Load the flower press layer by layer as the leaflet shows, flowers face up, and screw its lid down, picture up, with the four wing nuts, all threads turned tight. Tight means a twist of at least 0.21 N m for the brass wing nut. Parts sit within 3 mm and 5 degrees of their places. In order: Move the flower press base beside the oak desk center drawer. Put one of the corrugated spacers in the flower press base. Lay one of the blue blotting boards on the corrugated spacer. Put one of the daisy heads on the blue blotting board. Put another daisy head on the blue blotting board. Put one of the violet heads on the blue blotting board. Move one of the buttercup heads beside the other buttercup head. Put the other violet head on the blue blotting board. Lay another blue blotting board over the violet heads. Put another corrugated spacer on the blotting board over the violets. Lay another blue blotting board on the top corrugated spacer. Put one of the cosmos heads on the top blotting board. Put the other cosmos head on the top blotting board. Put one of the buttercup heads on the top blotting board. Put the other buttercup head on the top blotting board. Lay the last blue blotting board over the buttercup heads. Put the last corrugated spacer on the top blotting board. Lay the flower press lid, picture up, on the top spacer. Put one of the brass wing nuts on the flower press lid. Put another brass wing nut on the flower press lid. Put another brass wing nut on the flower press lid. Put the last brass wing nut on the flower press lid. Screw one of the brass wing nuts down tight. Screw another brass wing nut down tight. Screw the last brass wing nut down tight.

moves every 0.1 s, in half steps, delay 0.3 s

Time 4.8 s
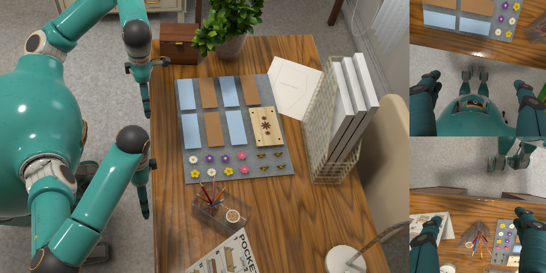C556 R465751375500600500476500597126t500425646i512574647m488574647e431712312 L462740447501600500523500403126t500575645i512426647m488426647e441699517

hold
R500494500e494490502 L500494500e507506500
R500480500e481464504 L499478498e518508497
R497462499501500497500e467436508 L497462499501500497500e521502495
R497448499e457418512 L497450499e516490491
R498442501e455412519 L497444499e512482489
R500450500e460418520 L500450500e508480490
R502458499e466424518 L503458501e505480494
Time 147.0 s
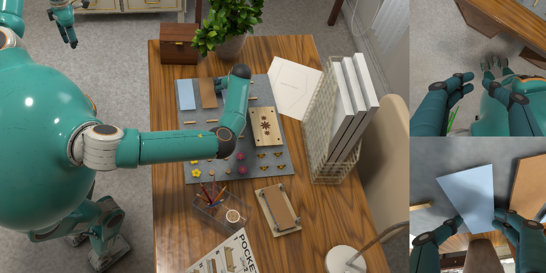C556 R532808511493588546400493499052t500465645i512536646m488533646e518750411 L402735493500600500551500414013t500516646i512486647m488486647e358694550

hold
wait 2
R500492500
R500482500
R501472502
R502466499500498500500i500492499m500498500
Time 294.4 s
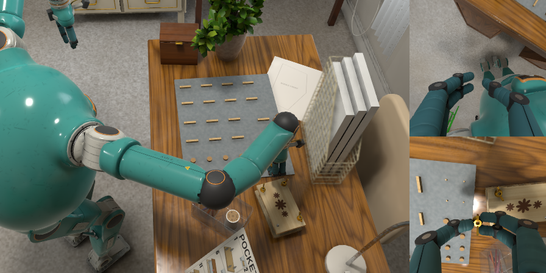C556 R561788412500600500529500404007t500485630i512512631m488508630e512719360 L402735493500600500551500414013t500516646i512486647m488486647e358695550

R510504384500486500500m500499499
R508510402500488500500t500502499
R505514433498492501500
R504516463497496499500
R501512484499498498500
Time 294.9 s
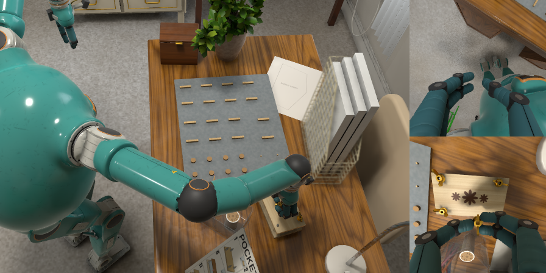C556 R565789379499600500543500410008t500485630i512512631m488508631e502709348 L402735493500600500551500414013t500516646i512486647m488486647e358695550

Rt500503499
R500500500
Rt500503498
hold
hold
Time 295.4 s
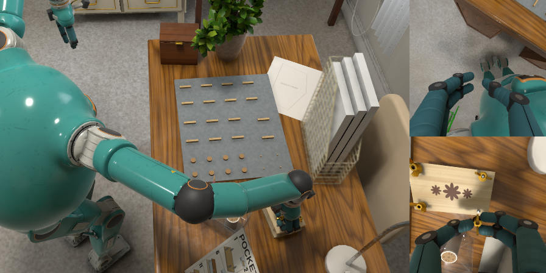C556 R565792372500600500546500411007t500485630i512512631m488508630e500707346 L402735493500600500551500414013t500516646i512486647m488486647e358695550

hold
R500512500
R500526500
R501534497
R501536497
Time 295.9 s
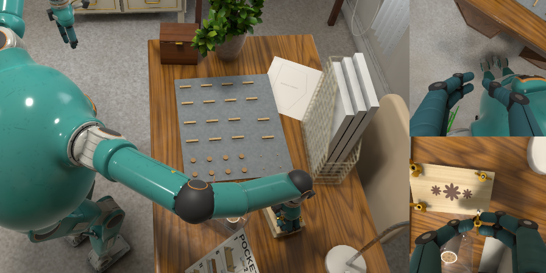C556 R565792372500600500546500411007t500485630i512512631m488508630e500707346 L402735493500600500551500414013t500516646i512486647m488486647e358695550

R499528498
R500516500
R500510500
R500508500
R500506500
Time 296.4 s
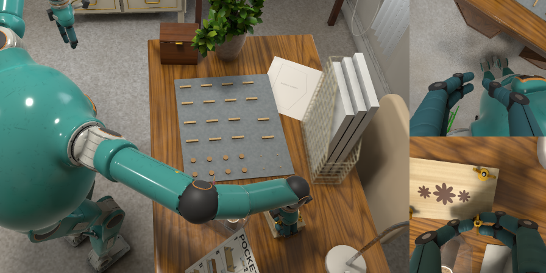C556 R565800372500600500546500411007t500485630i512512631m488508630e502710347 L402735493500600500551500414013t500516646i512486647m488486647e358695550

hold
R500500500
hold
hold
hold
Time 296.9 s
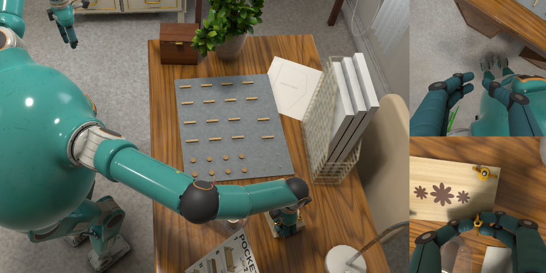C556 R565801372500600500546500411007t500485630i512512631m488508630e502710348 L402735493500600500551500414013t500516646i512486647m488486647e358695550

hold
R500502500
R500504500500506500500
R500504500500534500500
R501502502500568500500
R500500500502594499500
R500500500502606499500i500496497
R500500500500612500500m500499500
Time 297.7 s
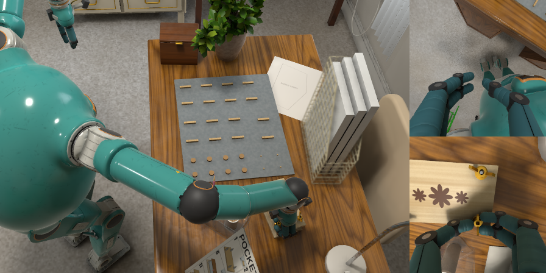C556 R565802372500600500542500409007t500485630i512512631m488508630e503711348 L402735493500600500551500414013t500516646i512486647m488486647e358695550

R500500500500614500500i500496498
R500498500499614498500
R500498500499604498500m500498499
R500500500500564500500
R500500500500522500500i500497498
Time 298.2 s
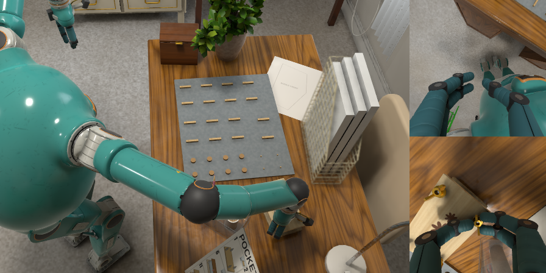C556 R565802372499600500444499417008t500485630i512511631m488509631e503711348 L402735493500600500551500414013t500516646i512486647m488486647e358695550

R500500500500504500500
hold
Rt500502499m500499500
Rt500501500i500499500
Rt500499500i500501500m500501500
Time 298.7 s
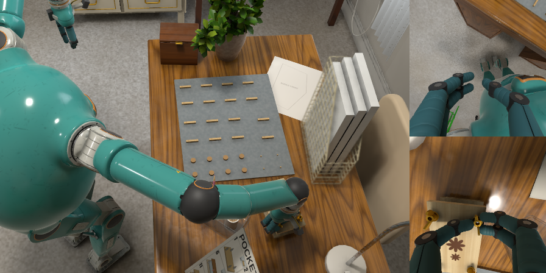C556 R565802372499600500411499454008t500485630i512511631m488509631e503711348 L402735493500600500551500414013t500516646i512486647m488486647e358695550

Rt500498500i500503500m500502500
Rt500496500i500504500m500504500
Rt500498500m500503500
Rt500500499m500504500
Rt500502500
hold
Rt500501500
R500496500
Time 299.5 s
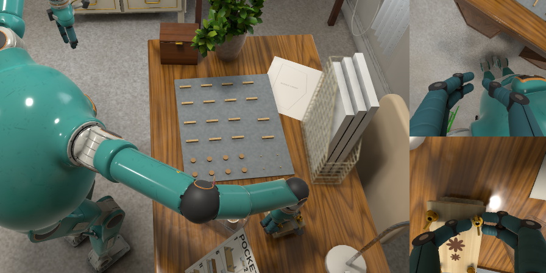C556 R565802372499600500411499454015t500482630i512515631m488514631e503711348 L402735493500600500551500414013t500516646i512486647m488486647e358695550

R500484500
R501466502500498500500
R497442507500488500500
R493420517500472500500
R482420551500452500500
R470430586501436502500
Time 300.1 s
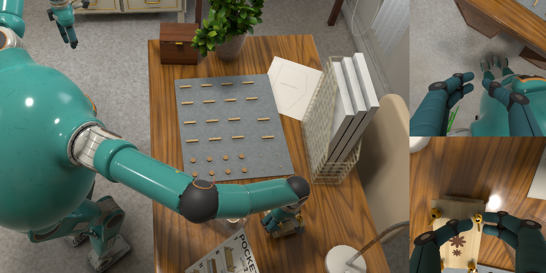C556 R565800372499600500412499453014t500484630i512515631m488515631e502709348 L402735493500600500551500414013t500516646i512486647m488486647e358695550

R461458605499426503500
R459484613500422500500
R461500612501420502500
R462500607501420502500
R461500605501420502500
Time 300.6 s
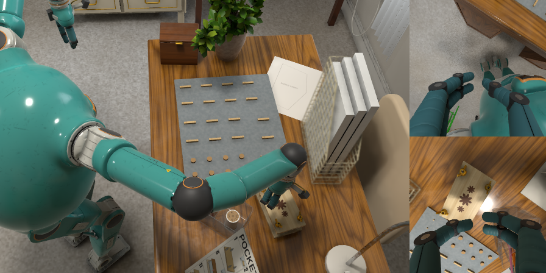C556 R561781385500600500437500422014t500484630i512515631m488515631e500705347 L402735493500600500551500414013t500516646i512486647m488486647e358695550

R461502602501420502500
R464502603501420502500
R464502600500422500500e539542556
R463502601500422500500
R462500604501420502500
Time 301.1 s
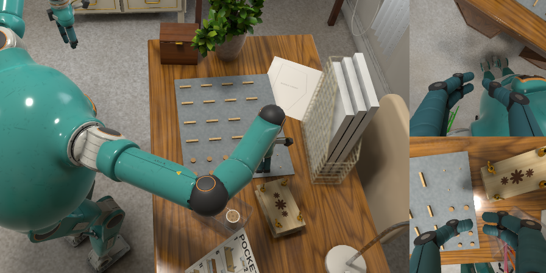C556 R548780417499600500515500401014t500484630i512515631m488515631e509715354 L402735493500600500551500414013t500516646i512486647m488486647e358695550

R461502605501420502500
R460502608500420500500
R457502617500420500500
R455502618501426502500
R460502608501438502500
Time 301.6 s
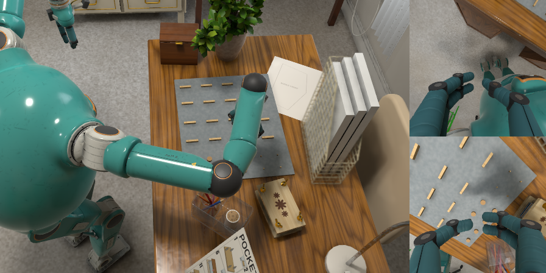C556 R538780445499600500579500438014t500484630i512515631m488515631e519727373 L402735493500600500551500414013t500516646i512486647m488486647e358695550

R466500592500450500500
R475500566502466499500
R484500543502480499500
R494500519
hold
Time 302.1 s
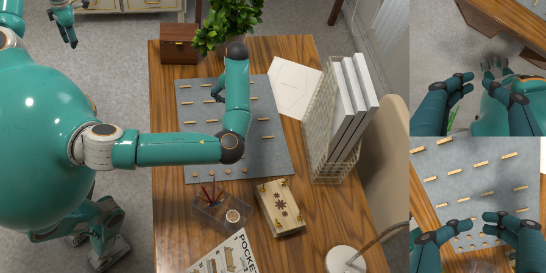C556 R528780472499600499600501493014t500484630i512515631m488515631e522735401 L402735493500600500551500414013t500516646i512486647m488486647e358695550

hold
Re501492497
R500500500e501476494
Re501462494
Re500458493
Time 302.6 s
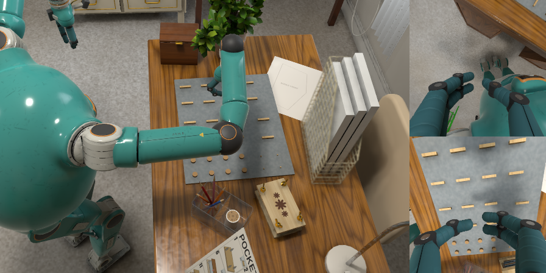C556 R525780480500600500600500506014t500484630i512515631m488515631e521735406 L402735493500600500551500414013t500516646i512486647m488486647e358695550

Re499458498
Re498462497
Re496458498
Re495458496
R501498502e494460502
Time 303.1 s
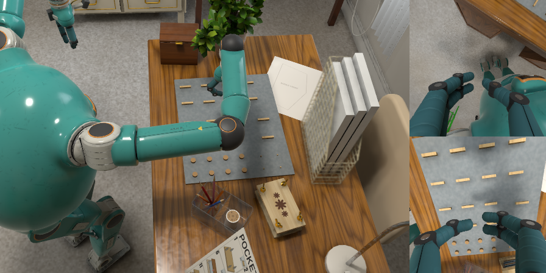C556 R525780480500600499600500506014t500484630i512515631m488515631e521726405 L402735493500600500551500414013t500516646i512486647m488486647e358695550

Re496474501
hold
hold
hold
hold
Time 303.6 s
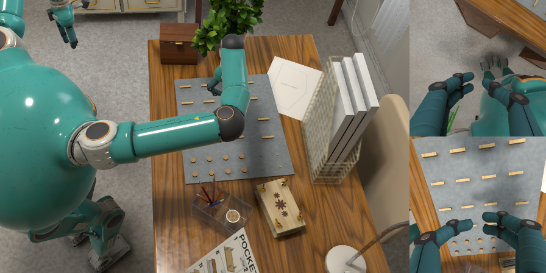C556 R525780480500600499600500506014t500484630i512515631m488515631e520716405 L402735493500600500551500414013t500516646i512486647m488486647e358695550

hold
B501498496
B503493486
B505487474
B506482464
B508477454
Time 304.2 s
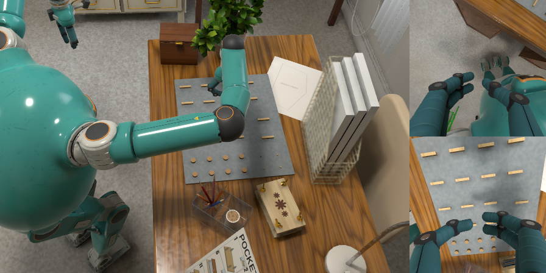C556 R526780478500600499600500505014t500484630i512515631m488515631e520716405 L403735493500600500550500413013t500516646i512486647m488486647e359695550

B509472445
B510469437
B511466432
B512464428
B512463427
